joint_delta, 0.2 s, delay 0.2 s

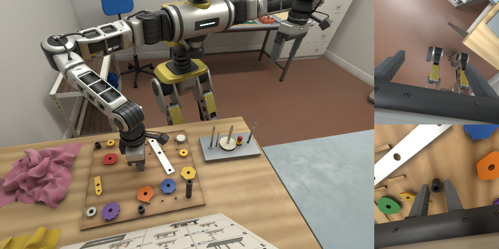R joints 91 83 -107 104 -94 74 -46, 370 -436 36, 0 0 -100, 92 -40 0, 28. L joints 111 49 -87 116 111 -101 69, 362 178 256, 0 0 -100, 0 -100 0, 110. Torso joints 355. Base. Camera 741 -510 571, -59 40 -71, 54 84 2

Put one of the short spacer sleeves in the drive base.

R501499501502500502502472
